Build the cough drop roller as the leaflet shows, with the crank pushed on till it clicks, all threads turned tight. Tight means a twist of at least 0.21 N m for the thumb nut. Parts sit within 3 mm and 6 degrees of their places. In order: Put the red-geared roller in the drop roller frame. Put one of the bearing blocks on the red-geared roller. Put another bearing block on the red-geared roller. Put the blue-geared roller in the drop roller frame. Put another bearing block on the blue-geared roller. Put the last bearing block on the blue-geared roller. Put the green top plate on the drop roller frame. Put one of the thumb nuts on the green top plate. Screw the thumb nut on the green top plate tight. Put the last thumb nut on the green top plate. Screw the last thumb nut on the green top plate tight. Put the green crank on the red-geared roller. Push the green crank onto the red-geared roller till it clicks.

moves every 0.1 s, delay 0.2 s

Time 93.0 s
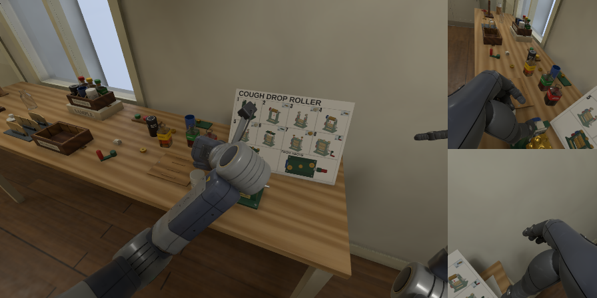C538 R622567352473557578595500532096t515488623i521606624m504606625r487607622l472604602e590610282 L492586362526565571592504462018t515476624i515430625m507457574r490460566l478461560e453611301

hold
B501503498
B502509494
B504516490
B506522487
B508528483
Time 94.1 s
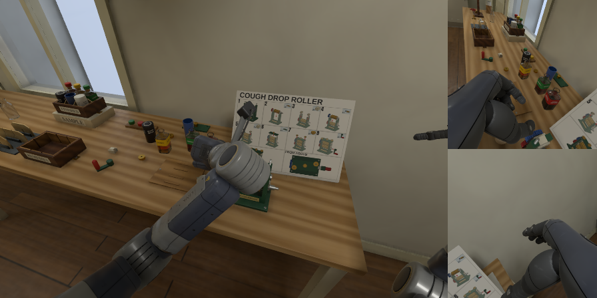C538 R622567352473557578595500533096t515488623i521606624m504606625r487607622l472604602e591610282 L492586362526565571593505462018t515476624i515430625m507457574r490460566l478461560e454611299

B516557465
B517560463
B518563460
R499499499 B519565459
B520566458
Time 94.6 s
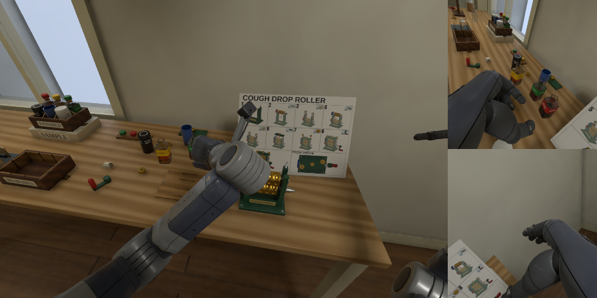C538 R622566352473557578595500533096t515488623i521606624m504606625r487607622l472604602e589610282 L492586363526565571593505462018t515476624i515430625m507457574r490460566l478461560e453611301

B520568458
B520569457
B520568457
B520567458
B519566459
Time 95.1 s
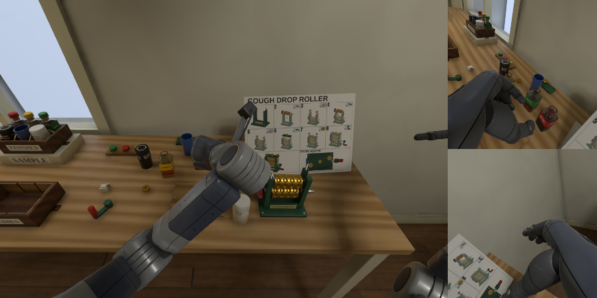C538 R622566352473557578595500532096t515488623i521606624m504606625r487607622l472604602e593610282 L492586362526565571593504462018t515476624i515430625m507457574r490460566l478461560e456611299

B519564460
B518562461
B517559463
B516556465
B515552468
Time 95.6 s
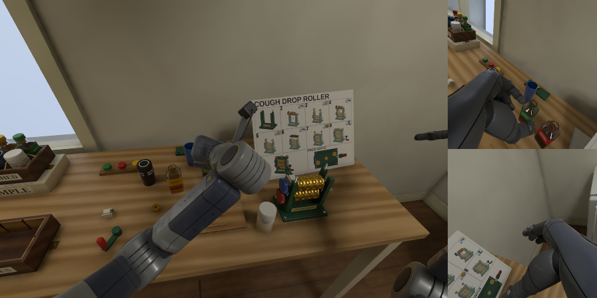C538 R622566352473557578595500532096t515488623i521606624m504606625r487607622l472604602e592610282 L493586362526565571593504462018t515476624i515430625m507457574r490460566l478461560e456611299

B513548470
B512542473
B510537477
B508532480
B507526484
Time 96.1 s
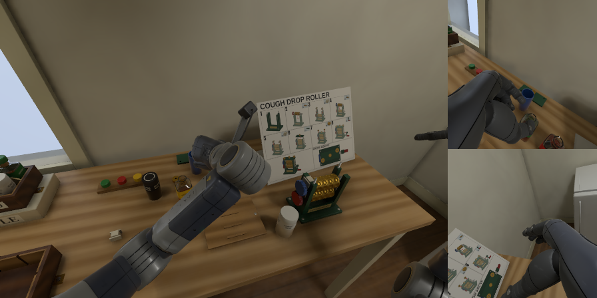C538 R622566352473557578595500532096t515488623i521606624m504606625r487607622l472604602e591610282 L493587362526565571593504462018t515476624i515430625m507457574r490460566l478461560e455611300

B506520488
B504514491
B502508495
hold
hold
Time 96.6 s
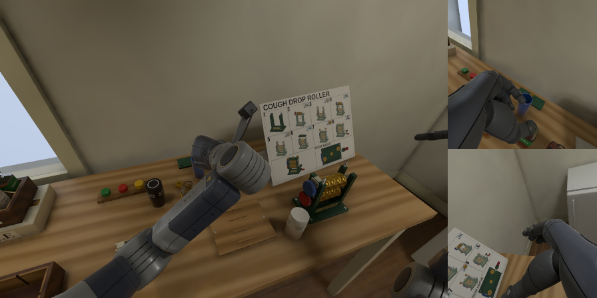C538 R623566352473557578595500532096t515488623i521606624m504606625r487607622l472604602e590610281 L493587362526565571592504462018t515476624i515430625m507457574r490460566l478461560e454611300

hold
hold
hold
hold
hold
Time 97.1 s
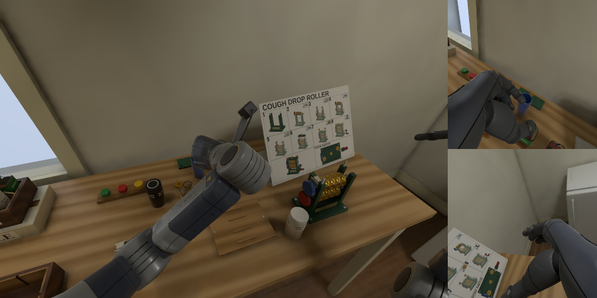C538 R622567352473557578595500532096t515488623i521606624m504606625r487607622l472604602e590610282 L492586362526565571593505462018t515476624i515430625m507457574r490460566l478461560e453611301

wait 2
Ri499500500m500495500r500499500
Ri497500500m500471496r500482501l500495503
Ri495500500m501447477r501452490l503467506
Rm502448460r502438461l507440489
Ri497500500m502470456r502457450l507444460
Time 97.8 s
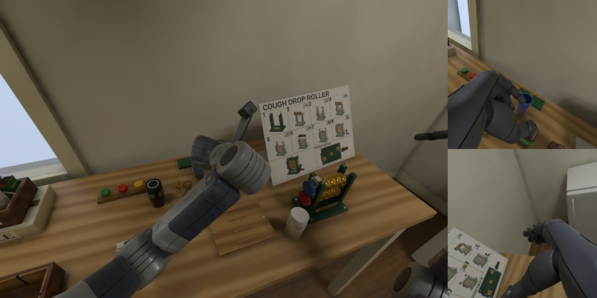C538 R622566352473557578595500532087t515488623i518605624m504574619r488583622l473593607e590610282 L492586362526565571593504462018t515476624i515430625m507457574r490460566l478461560e453611300

Rm501490472r501484462l502472455
Rm500499489r501498481
Rm500499497l501500492
R497499499t500503501i500493502r500500496l501500496 L498498500
R487503497500497500500t500511501i500484501 L493490505501506498500
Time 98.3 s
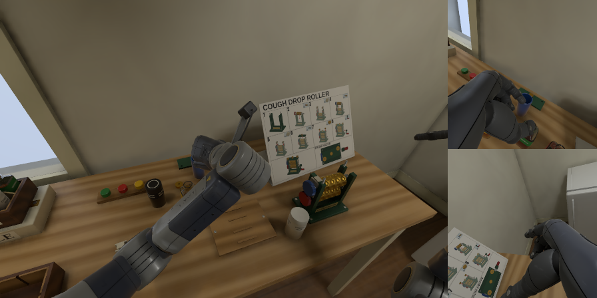C538 R622566352473557578595500532072t515488623i515605624m506544575r490540569l478539563e590610282 L492586362526565571593505462018t515476624i515430625m507457574r490460566l478461560e453611301

R474508495500493500500t500511501i500485501 L486481510502513495500
R461512494500490499500t500512500i500490499r500500499l500500499 L480472515503518492500
R454515493500488499500t500511500i500488500 L476466519503522491500
R451516493500487499500t500512500i500487500 L475463520504524491500
R452517493499487500500t500513500i500487500 L475462518504524490500e474490507
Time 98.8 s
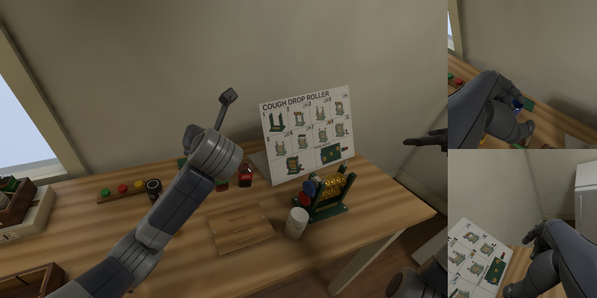C538 R607572350463557573589499545046t515504624i515585625m506543575r490540566l479539560e584616279 L486575369550559563580497440018t515476624i515430625m507457574r490460566l478461560e445611302

R452517493499487500500t500511500i500495500 L472461507504523490500
R452516493500487499500t500510500i500496500 L469462493504521491500
R451516493500487499500t500502500i500495500m500500499 L470467478504516493500
R451516493500487500500i500498500m500501500 L472473467503511495500
R452516492500487500500t500502500i500497500e484513484 L475480460502508498500
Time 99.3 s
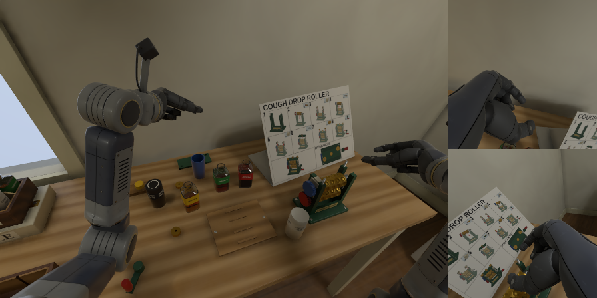C538 R582581346449558563577498563025t515519624i515573625m506543574r490540566l478539560e573626272 L473556371578546542551492415018t515476624i515430625m507457574r490460566l478461560e433605305

R452516493499487499500t501511498i501491498m500500498r500501498l500500498 L477485457501505501500e475491500
R453516493499488499500t500502500i500499500m500499500r500501500l501500500 L479489455500501504500e463486497
R452516493500488500500t499500500i499504500m500500501r500500501 L480492453499499506500e454482494
R452517493500487500500t499497501i499506501l500500501 L480494452499499506500e450478489
R452517493500487500500 L481495452499499507500e450476485
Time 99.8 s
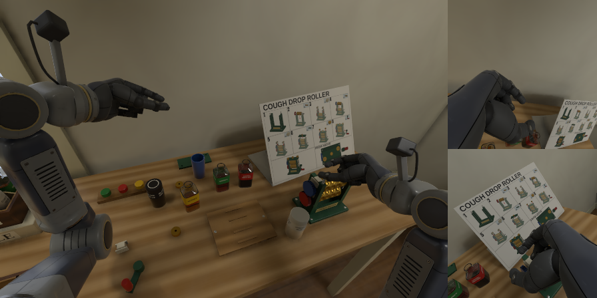C538 R555590342436560549560498580017t516523624i516568625m506543573r490541565l479539559e563632263 L460547348581545536543495410018t515476624i515430625m507457574r490460566l478461560e416598304

R452517494500487499500 L482495454498498507500e448471479
R452517494500487499500 L483495457498498506500e448470471
R453516493500487500500 L487497465499499505500e459477471
R453516493500488500500 L491498475499500504500e474484478
R452517494499488500500 L496498487499500502500e487491488
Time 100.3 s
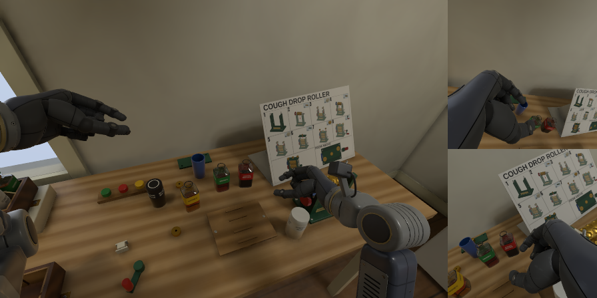C538 R525601338426560530536498593022t515521625i515572625m506544575r490540566l478539560e556636254 L450544322573556539547500412018t515476624i515430625m507457574r490460566l478461560e390584292

R452517494499487499500
R453517494500487499500
R453517494500488500500
R452517493500488500500
R452516493500488500500
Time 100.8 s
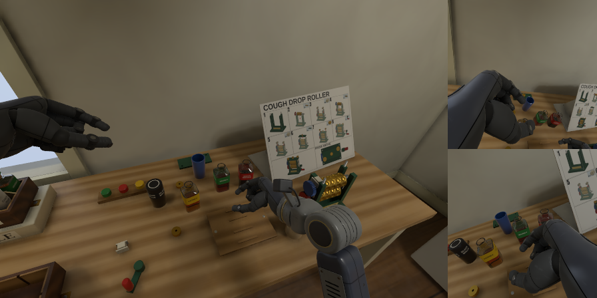C538 R498611335422562511513499599022t515521625i515572625m506544575r490540566l478539560e553636251 L448544319572557538547500412018t515476624i515430625m507457574r490460566l478461560e387582289

R452516494500488500500
R452516494500487500500
R452516494500487500500
R453516494500488500500
R453516493500488500500
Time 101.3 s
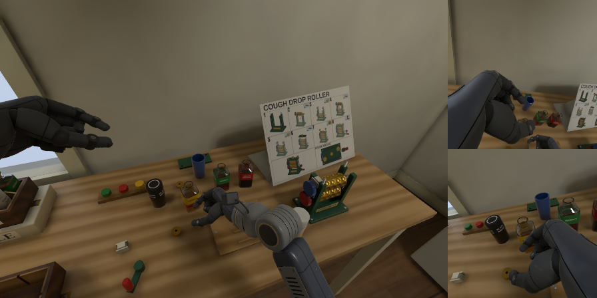C538 R473619331422562493491499600022t515521625i515572625m506544575r490540566l478539560e552635258 L448544319572557538547500412018t515476624i515430625m507457574r490460566l478461560e387582289

R452516494500488499500
R453515495500488499500
R456514495500489500500
R466511496500492501500
R476507496500494500500e493492516
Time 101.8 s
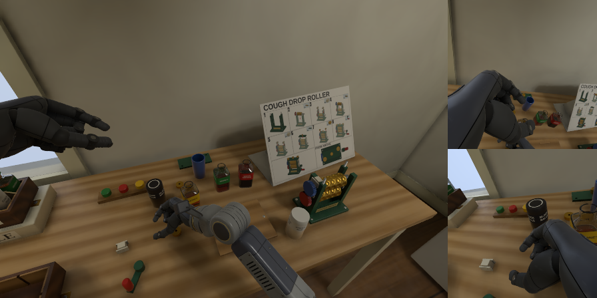C538 R446629328427563475467500595022t515521625i515572625m506544575r490540566l478539560e547631271 L448544319572557538547500412018t515476624i515430625m507457574r490460566l478461560e387582289

R488503498
R498500500
R501499499500500501500
hold
hold
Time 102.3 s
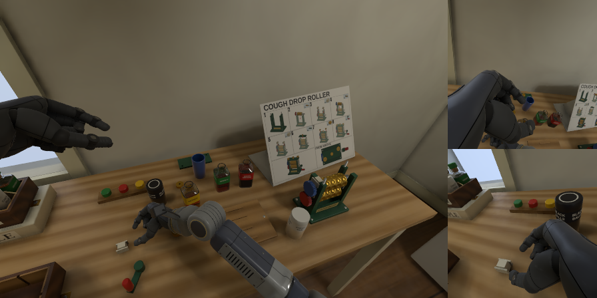C538 R437632326429563469460500592022t515521625i515572625m506544575r490540566l478539560e545628276 L448544319572557538547500412018t515476624i515430625m507457574r490460566l478461560e387582289

hold
hold
hold
L503499498
hold
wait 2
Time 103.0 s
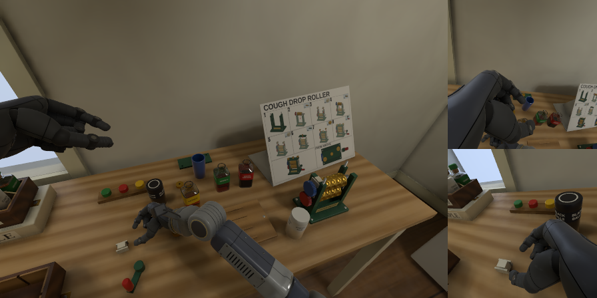C538 R437632326429563469460500592022t515521625i515572625m506544575r490540566l478539560e545628276 L449544319572557538547500412018t515476624i515430625m507457574r490460566l478461560e387581289

R495506495
R488512492
R486513492501499500500
R488511493
R492508495
R495505496
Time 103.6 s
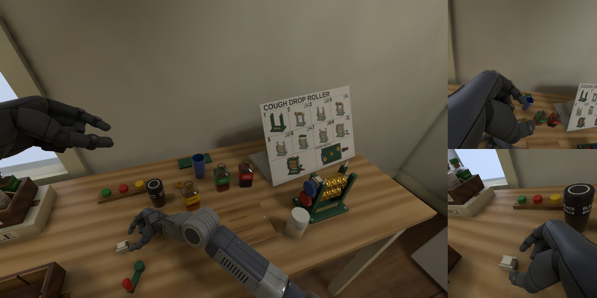C538 R432637324429563469459500591022t515521625i515572625m506544575r490540566l478539560e543629275 L449544319572557538547500412018t515476624i515430625m507457574r490460566l478461560e387581289

hold
hold
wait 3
R501498500
hold
hold
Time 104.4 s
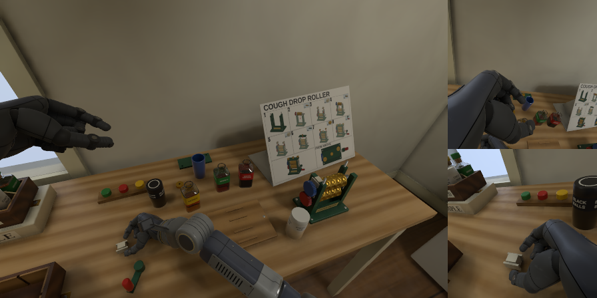C538 R430639323429563469459500591022t515521625i515572625m506544575r490540566l478539560e542629275 L449544319572557538547500412018t515476624i515430625m507457574r490460566l478461560e387581289

hold
Rt500507500i500495500
hold
Rt500506500i500495500
Rt500505500i500495500
Rt500505500i500495500
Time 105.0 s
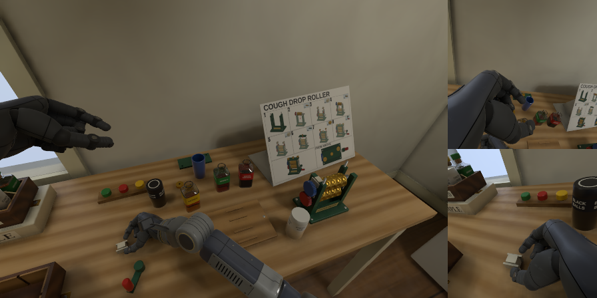C538 R430639323429563469459500591013t515528625i515568626m506544575r490540566l478539560e542629275 L449544319572557538547500412018t515476624i515430625m507457574r490460566l478461560e387581289

Rt500505500i500494500
Rt500503499i500496499
Rt501511496i502489496m500500497r500500498l501500498
Rt502518493i503482493r500500497
Rt502520493i503481493m500500497r500500497l501500497
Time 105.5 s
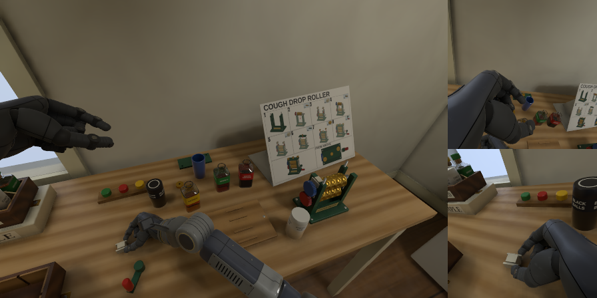C538 R430639323429563469459500591008t515531625i515564625m506544574r490540566l478539559e542629275 L449544319572557538547500412018t515476624i515430625m507457574r490460566l478461560e387581289

R500497499m500500497r500500497
R501493499m500500497r500500497l501500497
R503487499m500500497r500500497
R506483501m500500497r500500497l500501498
R507482502m500500497r500501497l500500498
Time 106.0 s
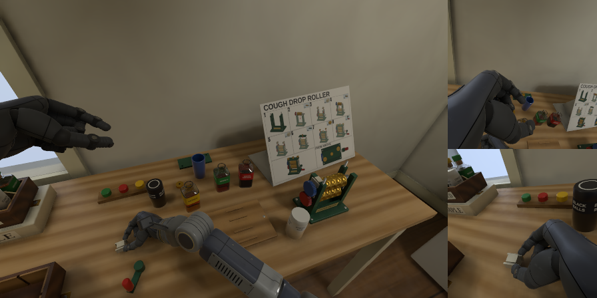C538 R430636323429563469459500591007t515531624i515563625m506544569r490540561l479539555e542628275 L449544319573557538547500412018t515476624i515430625m507457574r490460566l478461560e387581289

R507484502
R506489502m500500497r500501498l500501498
hold
R502498499
Rm500501498r500501499l500501499
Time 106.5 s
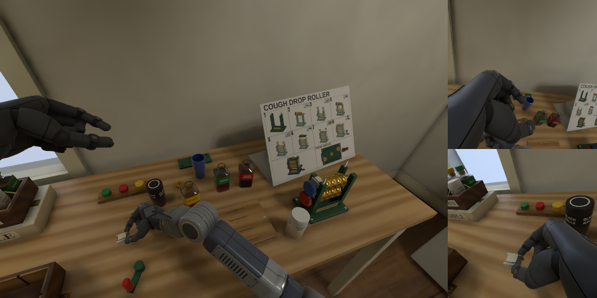C538 R433629324429563469460499591007t515531624i515563625m506544565r490541558l479540552e542627277 L449544319572557538547500412018t515476624i515430625m507457574r490460566l478461560e387581289

hold
R507496500500503500500
R520490502500506500500r499501499
R532483505500510500500
R541479506500513500500
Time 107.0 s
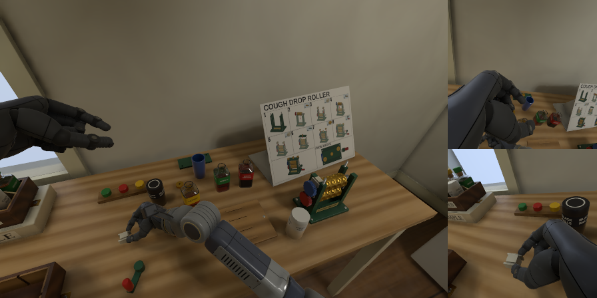C538 R439626325427563474466500594008t515531624i515563625m507545563r490542556l478541551e544629275 L449544319573557538547500412018t515476624i515430625m507457574r490460566l478461560e387581289

R546477506500514500500
R547476507500515500500
R546475508500515500500
R546476508500514500500
R547476507500514500500e508502497
